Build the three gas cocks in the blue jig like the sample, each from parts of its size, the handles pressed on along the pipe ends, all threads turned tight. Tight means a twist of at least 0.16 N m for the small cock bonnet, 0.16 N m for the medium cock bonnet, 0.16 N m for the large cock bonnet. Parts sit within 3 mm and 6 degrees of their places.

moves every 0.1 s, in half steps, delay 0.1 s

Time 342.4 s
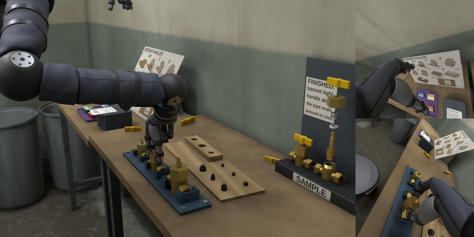C518 R484599482500600500470500595039t515520624i524574625m507574625r490540566l479539560e426535428 L447508623500600500452500412096t515512623i521394624m504394625r487393622l472396602e359482620

Rt500504500i500495500m500495500
Rt500503500i499500500m499500500
Rt500500501
Rt501507499i499495499m500495499r500500499l500500499
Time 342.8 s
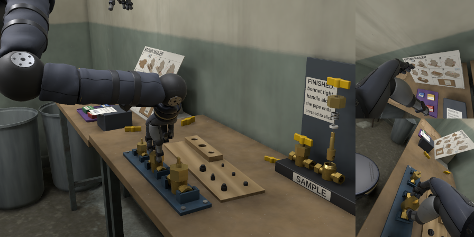C518 R485599482500600500470500595032t515524624i524571626m507570626r490540566l479539560e426535428 L447508623500600500452500412096t515512623i521394624m504394625r487393622l472396602e359482620

Rt501518496i499489498m500489497r500500497l500500497
R500500500500502500500t502527491i499485496m500485495
R500500500500532500500r500500497l501501497
R500500498500568500500t503527490i498485496m499485494r500500497l501501498
R498500498500588500500t503527491l501501498
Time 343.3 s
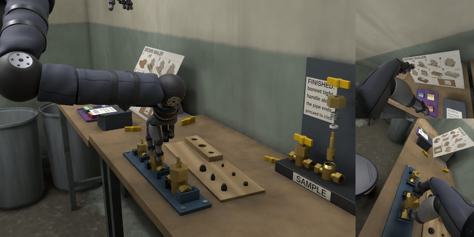C518 R485599482500600500473500596028t515526624i524569625m507569625r490540563l479539557e423536428 L447508623500600500452500412096t515512623i521394624m504394625r487393622l472396602e359482620

R498500498500592500500r500500497l500500498
R500500498500580500500l500500498e420524531
R502500498500562500500t505527491m499484494r500500497l500500498
R502500496498552500500
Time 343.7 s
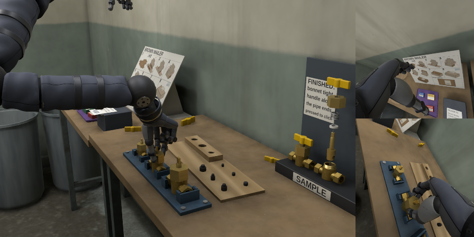C518 R484599482500600500536500593028t513526624i523569625m506569625r491540560l479540554e405541432 L447508623500600500452500412096t515512623i521394624m504394625r487393622l472396602e359482620

R502500496498550500500t508527491m499483494r499501498l500501498
R502500496500552498500
R500500494500552498500
R500500494498552500500t510527491r500501499l500501499e463528548
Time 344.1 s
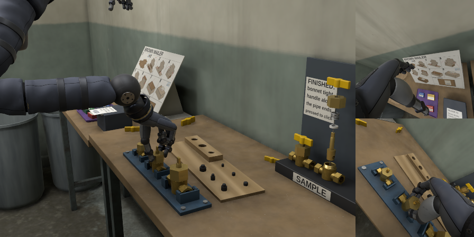C518 R485599483500600501572500569028t511526624i524567625m507570626r490541557l479541552e394546439 L447508624500600500452500412096t515512623i521394624m504394625r487393622l472396602e359482620

R498500498498550502500e472518534
R498500500500534500500e483508519
R498500500500516500500t512526491i497485496m500488495r500502499
hold
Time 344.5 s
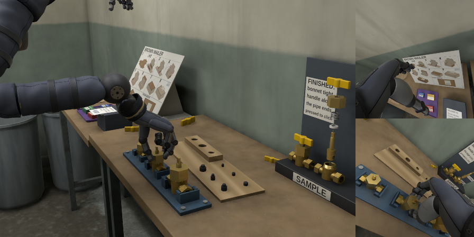C518 R485599482500600500590500544024t510528623i525568625m506566625r490542556l478542551e388549446 L447508623500600500452500412096t515512623i521394624m504394625r487393622l472396602e359482620

Rt514526491
hold
Rt515526491i497484495
hold
Rt516526490
hold
R496500502500510500500e496502504
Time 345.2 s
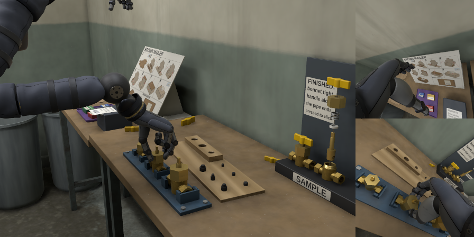C518 R485599482500600500591500541024t510528623i525568625m506566625r490543556l478542551e388550446 L447508623500600500452500412096t515512623i521394624m504394625r487393622l472396602e359482620

R496500502500522500500t517526490e492504508
R496498502500520500500
Rt519526490i495483494m499488495
hold
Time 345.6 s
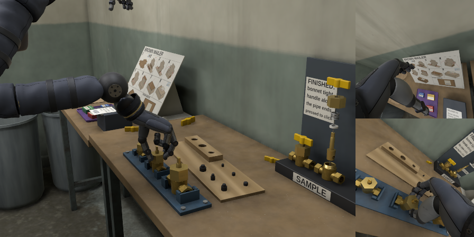C518 R485599482500600500594500533024t510528623i526568625m506566625r490543556l478542551e387550447 L447508623500600500452500412096t515512623i521394624m504394625r487393622l472396602e359482620

hold
hold
Rt512516495i497489497m500493497e502498500
Rt502503500i500498500m500499500
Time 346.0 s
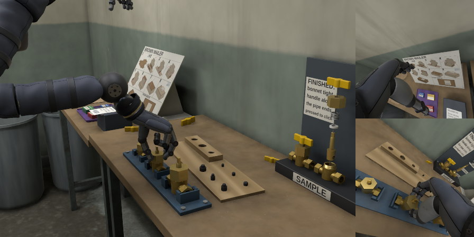C518 R485599482500600500595500533024t510528623i525569625m505566625r490543556l478542551e387550447 L447508623500600500452500412096t515512623i521394624m504394625r487393622l472396602e359482620

Rt500499500i500501500m500501500e504496494
Rt501497500i500502500m500502500
R498500502t501497500i500503500m500503500
Rt502493500i500505500m500505500r500499501l500499501
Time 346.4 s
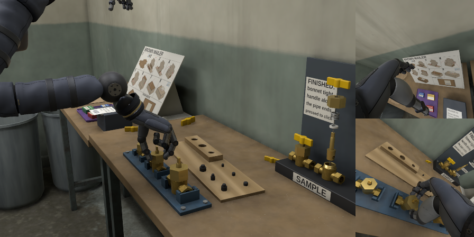C518 R485599482500600500595500531030t509526623i525572626m505569625r490543556l478542551e387549445 L447508623500600500452500412096t515512623i521394624m504394625r487393622l472396602e359483620

Rt504489501i499508500m501509500r500499502
Rt504492501i499504500r500498506l501498505
Rt504497501i499500500m501504500r500499504l501499504
Rr500498507l501499506
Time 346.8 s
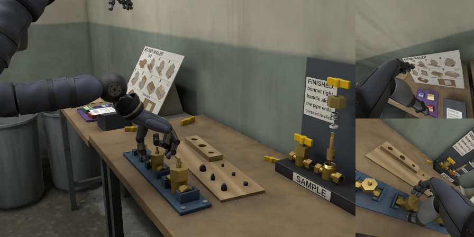C518 R485599482500600500595500531047t513516624i524578626m506577625r490541559l478540554e387549446 L447508623500600500452500412096t515512623i521394624m504394625r487393622l472396602e359482620

Rm500499500r500499505l500499504
Rr500499504l500499504e505492490
R500492500
R500472500r500500501
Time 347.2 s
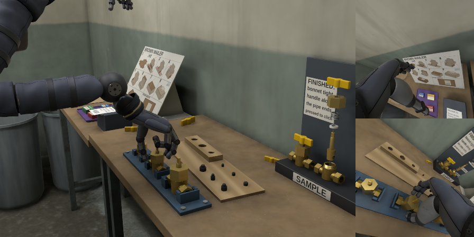C518 R485599482500600500595500531045t515517625i524576626m506577625r490540565l478539559e388548445 L447508623500600500452500412096t515512623i521394624m504394625r487393622l472396602e359482620

R500456500
R498448500
R495452512500494500500
R488468543500482500500
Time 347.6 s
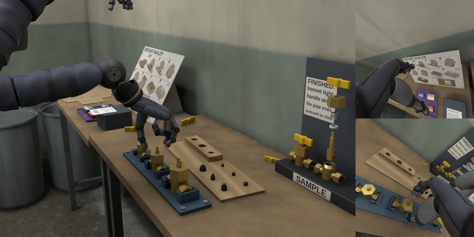C518 R484590482500600500595499531045t515517625i524576626m506577625r490540566l478539560e389546442 L447508623500600500452500412096t515512623i521394624m504394625r487393622l472396602e359482620

R480490573498472502500
R475508594498466502500
R474518602500462500500
R474520602502460500500e551504487
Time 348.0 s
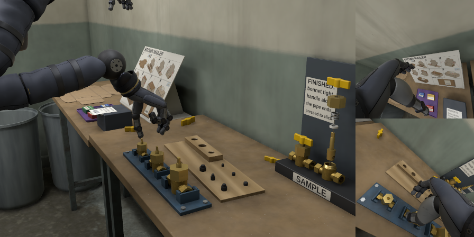C518 R480588499500600499586501551045t515517625i524576626m506577625r490540566l478539560e393547441 L447508623500600500452500412096t515512623i521394624m504394625r487393622l472396602e359482620

R472520602502460500500e580490467
R472522600500462500500e585502483
R472522600500462500500
R472520604502462500500
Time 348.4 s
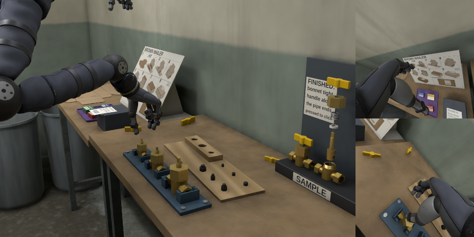C518 R473593521500600499567500574045t515517625i524576626m506577625r490540566l478539560e408548439 L447508623500600500452500412096t515512623i521394624m504394625r487393622l472396602e359482620

R472520604502462502500
R472520602500460502500
R472520600500460500500
R472520600502462500500
